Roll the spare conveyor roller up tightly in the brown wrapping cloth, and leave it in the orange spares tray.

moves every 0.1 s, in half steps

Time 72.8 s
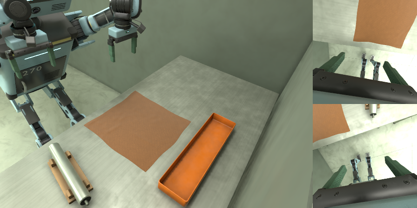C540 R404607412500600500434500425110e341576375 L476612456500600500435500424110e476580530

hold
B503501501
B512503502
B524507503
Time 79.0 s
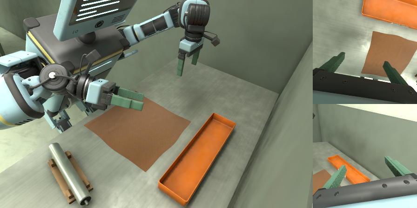C540 R498592355597522490499458409110e378607332 L543612438500600500441500420110e538580511

R437618468563538549500
R428612480557538548500
R420606490552538547500
R415594497548536546500
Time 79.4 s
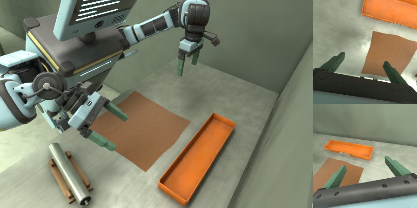C540 R483616349578560483480498402110e372610333 L543612438500600500441500420110e538580511

R413586504542534546500
R410576509537534545500e486512503
R411564513531532544500e486512501
R413552514526528541500e486512501
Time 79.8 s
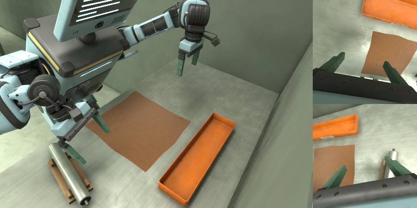C540 R464633351550586487454514412110e368612333 L543612438500600500441500420110e538580511

R417542515523526538500e486508503
R422536516519524537500
R428528515514520534500
R435520513511518530500
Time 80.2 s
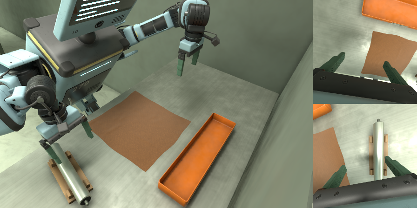C540 R447641354524597494436511424110e365613334 L543612438500600500441500420110e538580511

R441516512510516526500
R449512512509514522500
R459508510507510519500
R467504508504508516500
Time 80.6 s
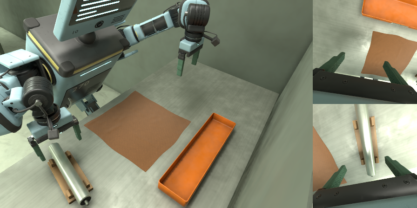C540 R436644357507600499427504432110e362614335 L543612438500600500441500420110e538580511

R474504504503506512500
R482502502502504508500
R490502502501502506500
hold
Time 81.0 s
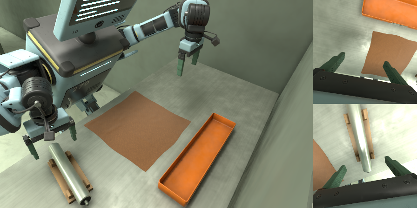C540 R432644357500600500425500434110e362614335 L543611438500600500441500420110e538580511

R500500500
hold
hold
R521514477500502500465 L492510510500484500460
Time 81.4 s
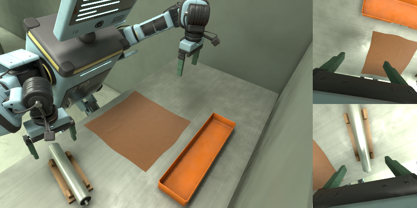C540 R432644357500600500425500434110e362614335 L543612438500600500442500419110e538580511

R540528454 L484520520500468500460
R547536446500502500500 L483524525500462500460
R542540451500502498500 L481524525500462500460
R525550467 L481524525500462500463
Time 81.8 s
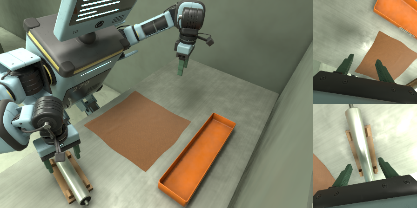C540 R441653346500600500423500436075e367616333 L539617444501600500466500406056e539581517

R511558485 L481524525500462500500
R503550495 L481524525500462502500e497500530
R500534500 L483522525500466502500
R500516502 L487512515500478500500
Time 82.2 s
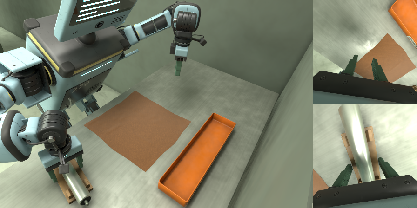C540 R442662345500600500424500436075e366620334 L535622449500600500492500400041e538582524

hold
hold
R500500500500500500460
R500500500500500500460
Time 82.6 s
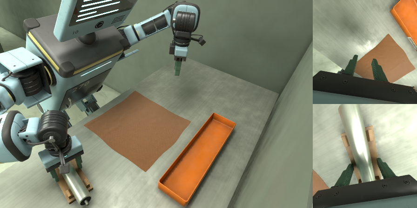C540 R442662345500600500424500436060e366620334 L535622449501600500493500400041e538582524

R500500500500500500460
R500500500500500500460
R500500498500500500460
hold
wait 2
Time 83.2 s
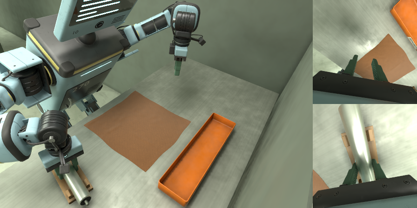C540 R442662345500600500424500436039e366620334 L535622449501600500493500400041e538582524

R503464503 L492510510500484500500e508516506
R507432511500496500500 L484520520500468500500e510524516
R516440525500484500500 L482526527500462500500e504514524
R521470538500470500500 L482524527500462500500e500508525
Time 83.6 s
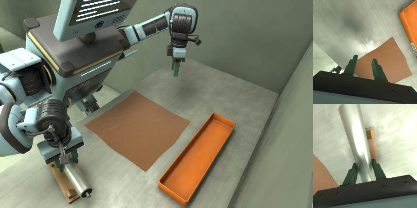C540 R443653348500600500427500432039e370617333 L532625452501600500512500401041e539585527

R527488545500464500500 L481524525500462502500e505520521
R530496550500462500500 L481524523500462502500e507524521
R531500554500462500500 L483524525500462500500
R531500554500462500500 L481522525500462500500
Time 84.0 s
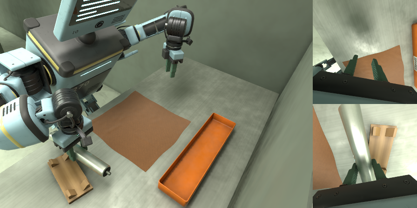C540 R450652359500600500449500414039e380617331 L528630457500600500539500408041e540588532

R531498552500464500500 L481522525500462500500e503522522
R531498552500464500500e555492497 L481524525500462500500e505526519
R531498552500464500500 L482524527500462500500
R531500552500462500500 L481522525500462500500
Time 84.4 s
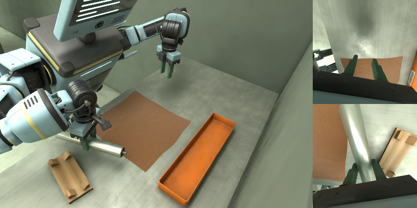C540 R456652370500600500474500404039e392616331 L524635463500600500564500423041e540592537

R531500554502462500500 L481524525500462500500
R531500554502464500500 L483522523500464500500
R531498552500464500500 L489514515500478502500
R531500552500462500500
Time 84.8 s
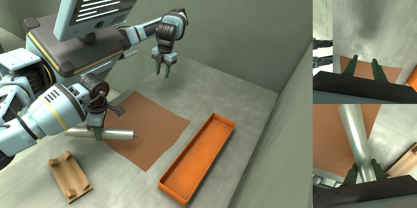C540 R463653382500600500502500400039e406616332 L520640467500600500580500440041e540594541

R531500552500464500500e561496514
R531500552500464500500e559492517
R531498552500462498500e556476522
R531498552500462500500e552474521
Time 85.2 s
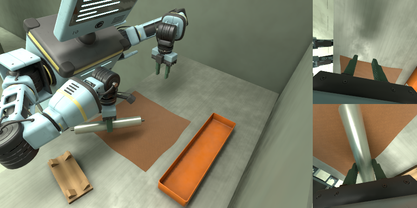C540 R469653393500600500529500404039e419614336 L520640467500600500580500440041e540594541

R531498554502464500500e555482526
R531500554502464500500e556490528
R531500552500464500500e559496533
R531500552500462500500e557502534
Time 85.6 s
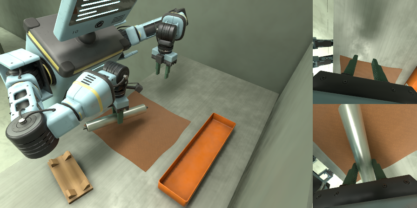C540 R476653405500600500554500416039e431611343 L520640467500600500580500440041e540594541

R531498552500462500500e556502536
R531500552500464500500e552498537
R528508549500466500500
R524518540500470498500
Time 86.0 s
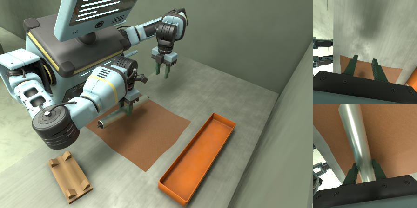C540 R482654416500600500575500434039e443612351 L520640467500600500580500440041e540594541

R514538525501482498500
R505552511
R500544502
R500524500
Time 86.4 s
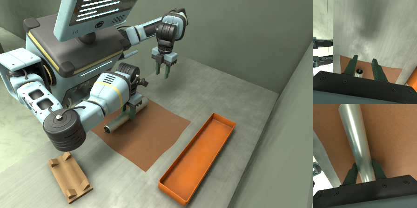C540 R484664419501600500580500440039e445618353 L520640467500600500580500440041e540594541

hold
R498500500
hold
hold
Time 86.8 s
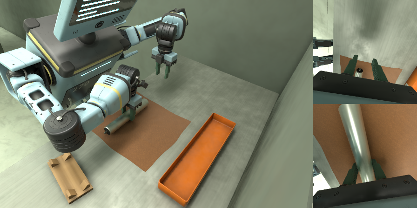C540 R484665419501600500580500440039e445618352 L520640467500600500580500440041e540594541

R500500500500500500519
hold
hold
hold
R500494498 L493502497500500500494
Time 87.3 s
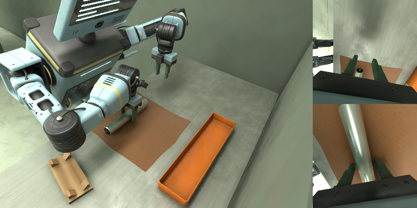C540 R484665419501600500580500440058e445618352 L520640467500600500580500440041e540594541

R497466495 L465514484e510502471
R489436490500500500476 L433526469e515496443
R472432486 L417532462
R452448487 L415532460
